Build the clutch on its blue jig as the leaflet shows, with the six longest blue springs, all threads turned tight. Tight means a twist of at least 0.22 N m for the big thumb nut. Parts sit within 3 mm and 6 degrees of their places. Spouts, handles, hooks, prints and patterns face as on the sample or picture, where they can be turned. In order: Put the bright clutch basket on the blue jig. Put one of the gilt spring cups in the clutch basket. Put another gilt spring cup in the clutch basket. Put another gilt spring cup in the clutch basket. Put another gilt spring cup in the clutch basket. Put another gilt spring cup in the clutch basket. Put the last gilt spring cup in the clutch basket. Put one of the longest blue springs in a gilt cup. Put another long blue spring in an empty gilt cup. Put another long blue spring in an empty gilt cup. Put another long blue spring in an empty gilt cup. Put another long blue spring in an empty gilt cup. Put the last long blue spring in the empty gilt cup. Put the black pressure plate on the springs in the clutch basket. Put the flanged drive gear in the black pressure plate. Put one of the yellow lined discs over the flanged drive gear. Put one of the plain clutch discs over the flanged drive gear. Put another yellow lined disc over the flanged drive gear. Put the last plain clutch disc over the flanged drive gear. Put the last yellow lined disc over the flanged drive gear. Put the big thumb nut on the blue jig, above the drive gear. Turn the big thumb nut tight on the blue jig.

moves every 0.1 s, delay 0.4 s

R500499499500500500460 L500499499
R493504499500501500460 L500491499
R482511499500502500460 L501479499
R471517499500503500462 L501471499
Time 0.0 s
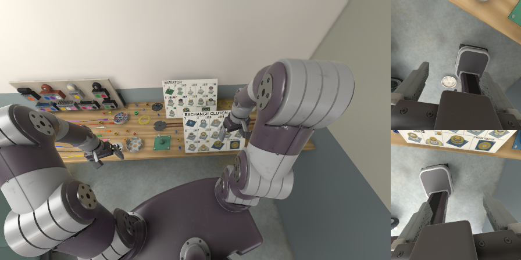C555 R544639337501600500594499533094e537532287 L395664317500600500594500533094e419551282

R464521499500504501500 L500469499
R460524499500504501500 L500478499
R459524499501504501500 L500491499
R458524499501504501500 L500498499
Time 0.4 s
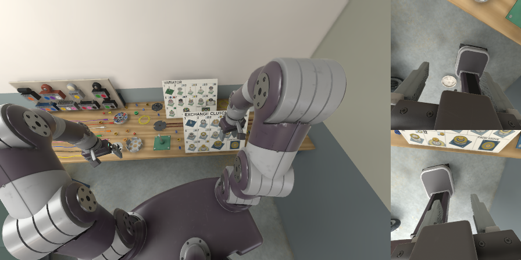C555 R538642337501600500595499531039e536533288 L396658317500600501594500533094e421549280

R458524499500504501500
R458524499500504501500
R459524499500504502500
R458524499500504502500
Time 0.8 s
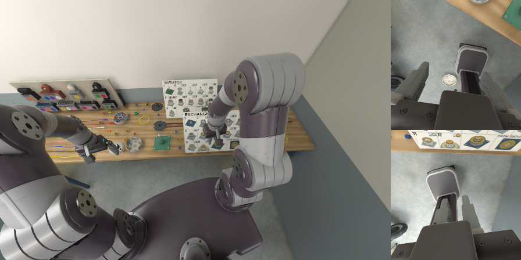C555 R520653337501600500597499525024e530536298 L395651317500600501594500533094e423545276

R459524500501504501500
R462522499501504501500
R468518499500503501500
R479512500500502501500
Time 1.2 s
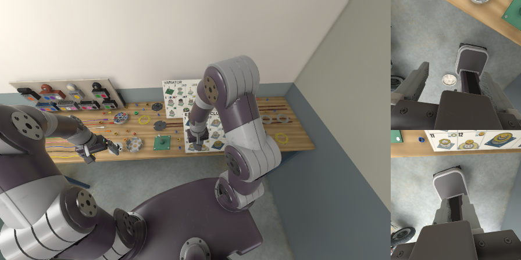C555 R502664337501600499598499519024e518543308 L396651317500600500594500533094e424545276

R491505500
R499500499
hold
hold
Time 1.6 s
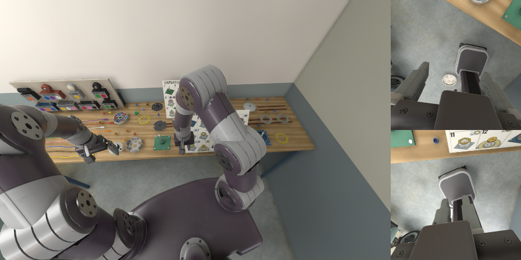C555 R487673337501600500599499514024e506551313 L396651317500600500594500533094e424544276

hold
hold
hold
L501498499
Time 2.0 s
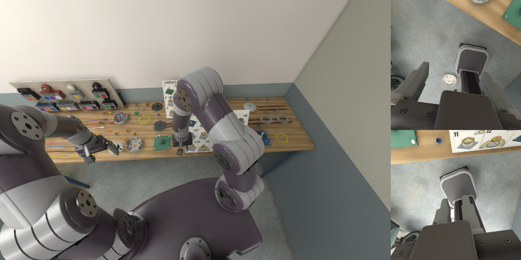C555 R485674337501600500599499513024e504553313 L396651317500600500594500533094e424544276

R502499499
hold
hold
B500501499
B504507494
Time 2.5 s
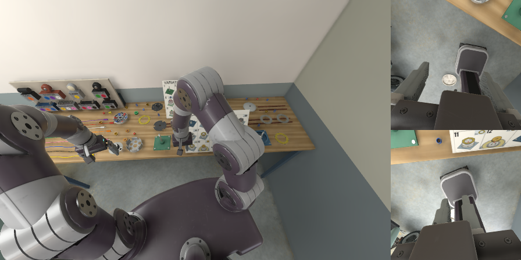C555 R485674337500600500599500514024e504553313 L396651317500600500594500533094e424544276

R500499499 B509519485
B515531474
L494502500 B520540466
R495500500500500500500 B525548460
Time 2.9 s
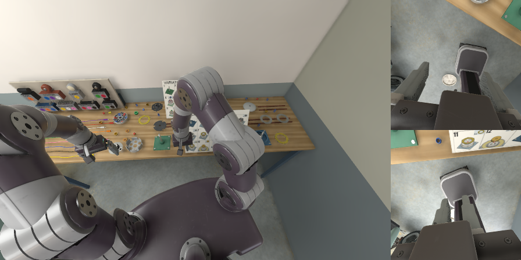C555 R485674337500600500599500514024e504552314 L395651317500600500594500533094e424544276

B526552457
B527553455
B526550457
B523546461
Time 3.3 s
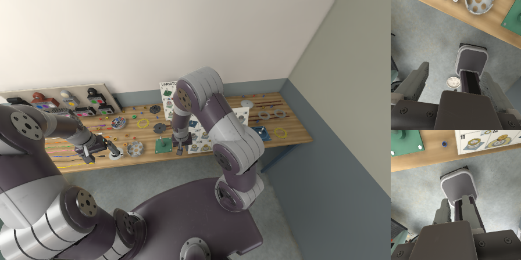C555 R484674337500600500599500514024e504553314 L395650317500600501594500533094e425545275

B519538468
L504498498500500500500 B514529476
B508517486
hold
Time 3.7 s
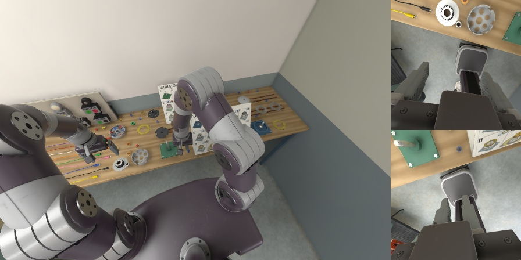C555 R486674337500600500599500513024e507553314 L396651317500600500594500533094e427545275

hold
L504498499
hold
hold
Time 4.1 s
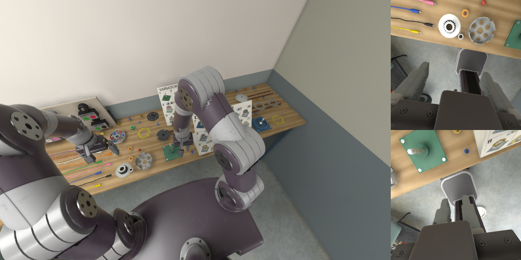C555 R487674337500600500599500513024e507552313 L397651317501600500594499533094e427544275

hold
hold
hold
hold
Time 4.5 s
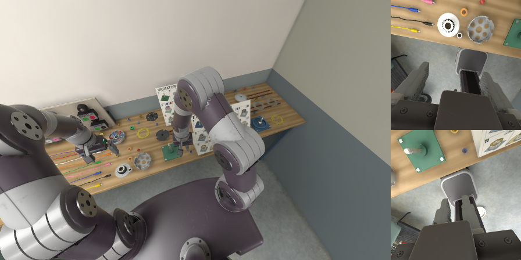C555 R485674337500600500599500513024e503552314 L395650317500600500594500533094e423544276

hold
R489507500500501500500
R476514500500503500500
R466519500500504500500
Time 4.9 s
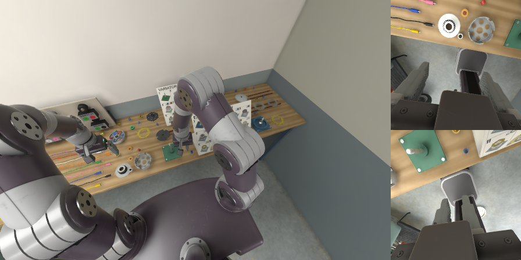C555 R485674337500600500599500513024e504552313 L396651317500600500594500533094e424544276

R461522501500504500500
R460524500500504501500
R460524500501504501500
R460524500501504501500
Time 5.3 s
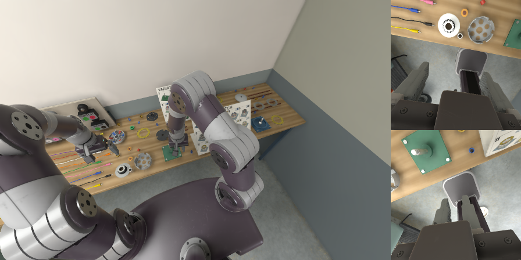C555 R476680337500600500600500510024e497558315 L396651317500600500594500533094e424545276

R459524500500504501500
R458524500500505501500
R459524500500505501500
R459524500500504502500
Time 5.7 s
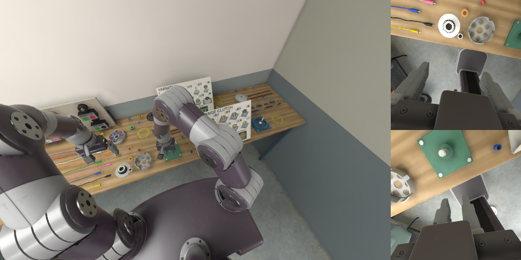C555 R461690338501600500600499504024e487568316 L396651317500600500594500533094e424544276

R460523500501504502500
R465520500501504501500
R472516500500503501500
R485508500
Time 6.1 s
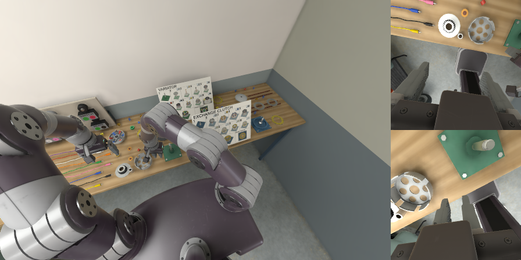C555 R440702338501600499600499497024e474587316 L396651317500600500594500533094e424544276

R496502499
hold
hold
R500511499501501501500
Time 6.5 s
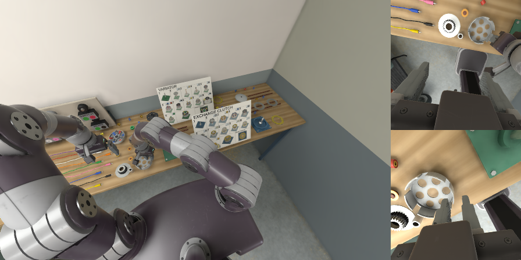C555 R429709339501600500600499492024e469600314 L396651317500600500594500533094e424544276

R499522499
R500523499
R500518499
R501514499
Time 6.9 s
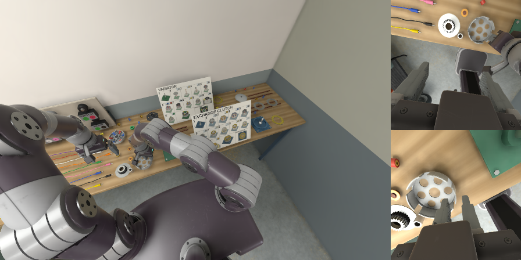C555 R428710339500600500600500492024e469599314 L396651317500600500594500533094e424544276

R502510499
R502505499
hold
hold
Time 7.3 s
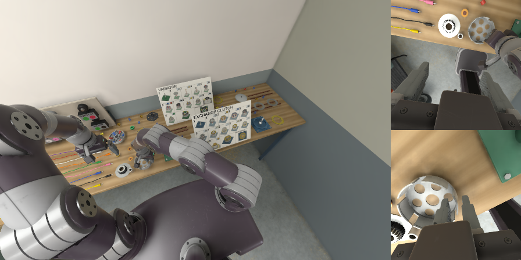C555 R428720338500600500600500492024e468608314 L396651317500600500594500533094e424544276

R501499500500500501476
hold
hold
hold
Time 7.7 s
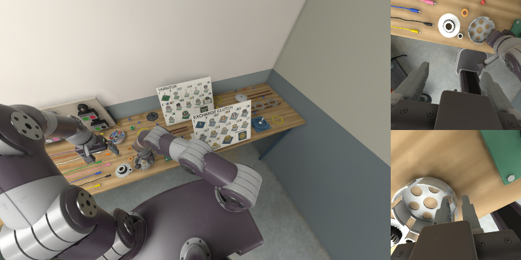C555 R428722338500600501600500492024e468611314 L396651317500600500594500533094e424544276

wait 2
R501490499
R502480499
R506470500
R513463500
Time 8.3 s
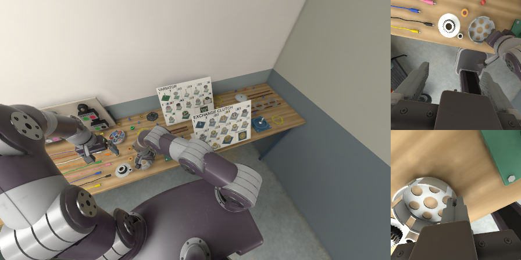C555 R428722338499600501600501492005e468611314 L396651317500600500594500533094e424544276

R528464499500501500500
R541468499
R550474500500501499500
R553478500
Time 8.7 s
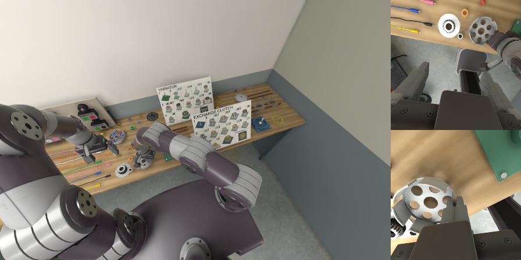C555 R429715338499600501600501492005e469603314 L396651317500600500594500533094e424544276

R554481499
R554482499499501499500
R553483499
R554483500500501499500
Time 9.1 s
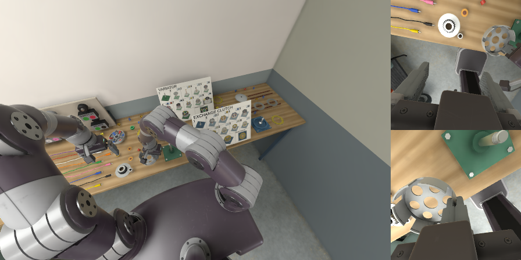C555 R447700338499600501600501491005e479580316 L396651317500600500594500533094e424544276

R554483500
R554483499
R554483499500501500500
R554483499
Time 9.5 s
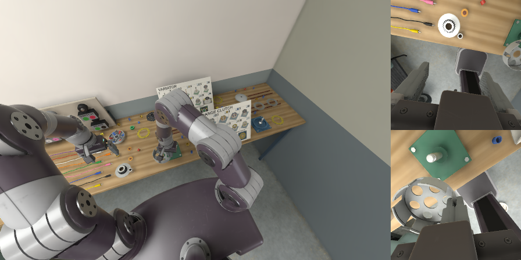C555 R470692338499600500599501490005e491568319 L396651317500600500594500533094e424544276

R554482499500501499500
R553483499
R552483499500501499500
R552483499
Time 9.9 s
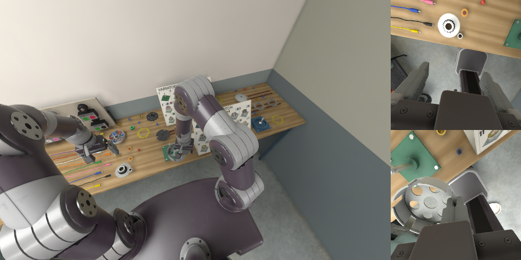C555 R490686338499600500599501489005e503561320 L396651317500600500594500533094e424544276

R547485499
R538487499500501499500
R521492500
R507497499
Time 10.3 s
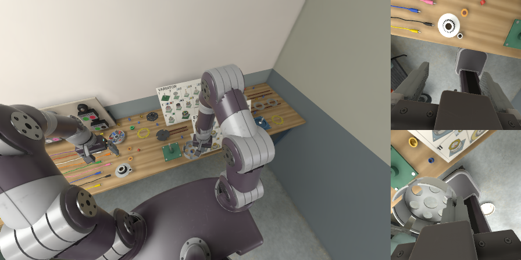C555 R515678338499600500599501488005e524551318 L396651317500600500594500533094e424545276

R501499499
hold
hold
B502493500
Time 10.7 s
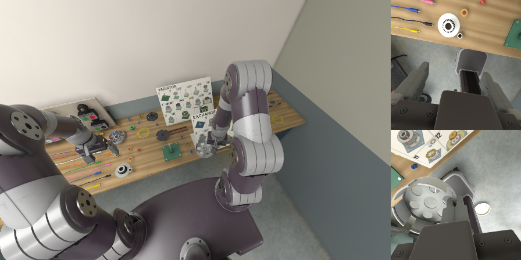C555 R528674338500600500599500487005e530549316 L395651317500600500594500533094e423545276

B505480500
R503500501500500501500 B508467499
R506501503500500502500 B510456499
B512447499
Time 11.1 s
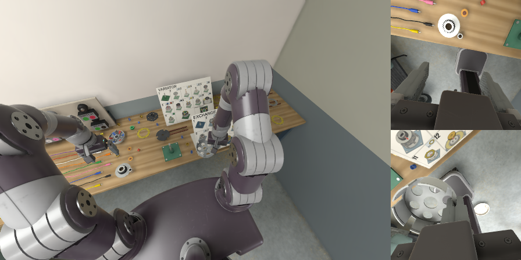C555 R529674338500600500599500487005e531549316 L396651317500600500594500533094e424545276

B514443498
B514442498
B513446499
B512452499
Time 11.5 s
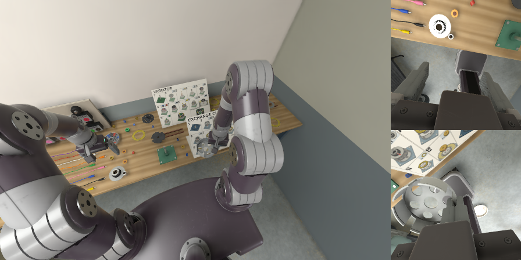C555 R530674338500600500599500487005e535549319 L397651318500600500594500533094e428544278

B510461499
B506474499
B503487500
hold
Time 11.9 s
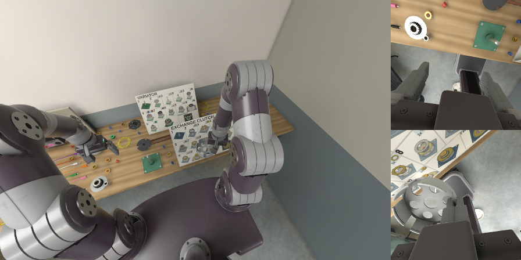C555 R528674337499600500599501487005e530549316 L395651317500600500594500533094e422545275

hold
hold
hold
hold
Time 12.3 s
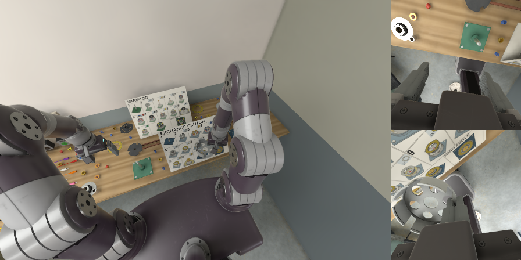C555 R527674337499600500599501487005e528549314 L394650316500600500594500533094e421544274

hold
hold
hold
hold
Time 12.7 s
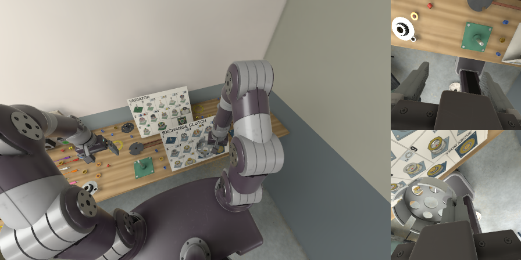C555 R529674338500600500599500487005e531549317 L396651317500600500594500533094e424545276

R511488502
R524480506
R537484510500501500500
R547491514500501500500
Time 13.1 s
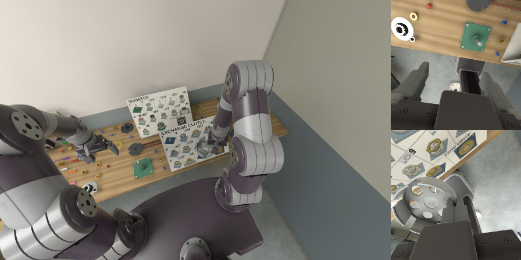C555 R528674338500600500599500487005e531549316 L396651317500600500594500533094e423544276

R551495519
R550498523501501499500
R547499527501501499500
R545498531
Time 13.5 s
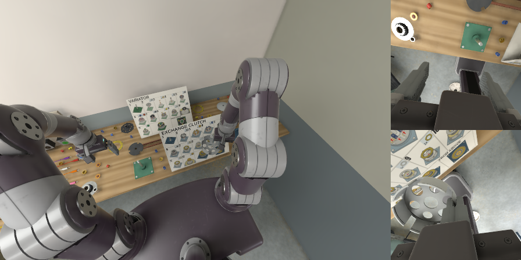C555 R541668341499600500599501486005e540546313 L396651317500600500594500533094e424545276

R543497535501501500500
R540498536
R539498538
R539498540501501499500
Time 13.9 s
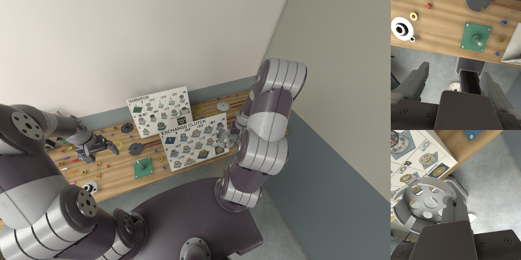C555 R559668350499600500599501485005e549549317 L395651317500600500594500533094e423545276

R537502539
R536509538502501500500
R532520533
R527532528
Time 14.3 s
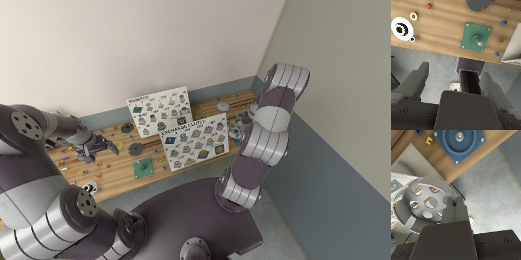C555 R577668366499600500599501484005e558556324 L395651317500600500594500533094e423544276

R518543519502501500500
R510547510
R504544504
R500536501
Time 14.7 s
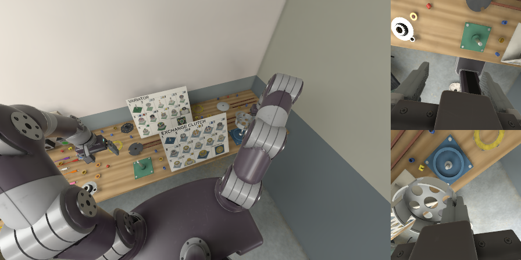C555 R594675384499600500598501483005e569577336 L395651317500600500594500533094e423544276

R499521499501501500500
hold
hold
hold
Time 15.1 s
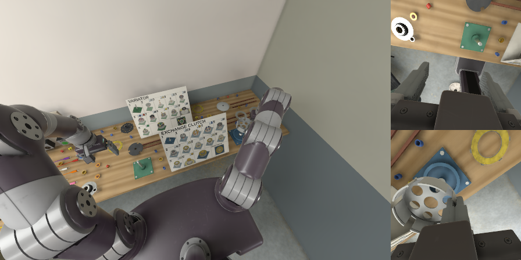C555 R598695388498600501598502482005e573593340 L395651317500600500594500533094e423544275

hold
hold
R498498498
R498497498
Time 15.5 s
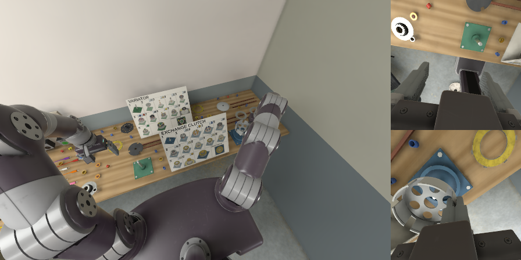C555 R598699388499600502598502481005e573595341 L395651317500600500594500533094e423544275

hold
hold
hold
R503512501500499500500
R506526503
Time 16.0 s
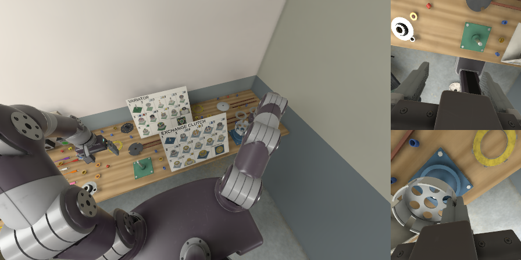C555 R598699388499600502598502481005e573594341 L395651317500600500594500533094e423544275

R505531502
R502528501
R500521499
R499513498
R499508498
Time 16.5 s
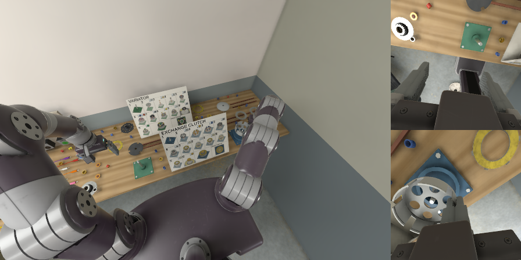C555 R600704389499600501598501482005e574601342 L395651317500600500594500533094e423544276

R499507499
hold
hold
R499499499
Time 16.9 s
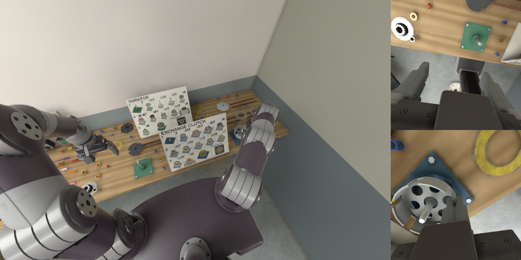C555 R600715389499600502598501482005e574611342 L395651317500600500594500533094e423544275

hold
R499500499500500500513
hold
hold
